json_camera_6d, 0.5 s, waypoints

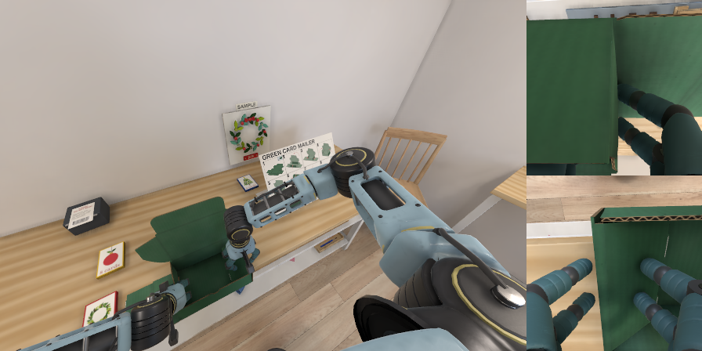R -73 282 599, -4 73 68, -90 27 -34, 42, tips 19 -27 131, 19 31 131, -19 27 130, -19 -27 131. L -272 365 553, -21 34 92, -91 26 -31, 0, tips 19 8 130, 19 -5 130, -19 -7 130, -19 5 130. Base. Camera 1463, 0 -77 -64
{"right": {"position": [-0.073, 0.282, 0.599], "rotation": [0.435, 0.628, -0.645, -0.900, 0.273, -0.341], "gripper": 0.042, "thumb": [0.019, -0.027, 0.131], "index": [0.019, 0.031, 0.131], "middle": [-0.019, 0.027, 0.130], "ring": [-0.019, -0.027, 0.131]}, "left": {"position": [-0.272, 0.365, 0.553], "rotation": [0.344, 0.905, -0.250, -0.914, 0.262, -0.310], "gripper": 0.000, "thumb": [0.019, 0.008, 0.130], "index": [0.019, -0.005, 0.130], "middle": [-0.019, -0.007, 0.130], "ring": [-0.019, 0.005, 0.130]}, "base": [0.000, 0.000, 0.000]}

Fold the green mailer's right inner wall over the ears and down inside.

{"right": {"position": [-0.073, 0.293, 0.611], "rotation": [0.443, 0.626, -0.642, -0.896, 0.283, -0.343], "gripper": 0.035, "thumb": [0.019, -0.027, 0.131], "index": [0.019, 0.024, 0.131], "middle": [-0.019, 0.028, 0.131], "ring": [-0.019, -0.027, 0.131]}, "left": {"position": [-0.272, 0.367, 0.555], "rotation": [0.344, 0.904, -0.252, -0.914, 0.261, -0.310], "gripper": 0.000, "thumb": [0.019, -0.014, 0.118], "index": [0.019, 0.026, 0.108], "middle": [-0.019, 0.021, 0.111], "ring": [-0.019, -0.023, 0.111]}, "base": [0.000, 0.000, 0.000]}
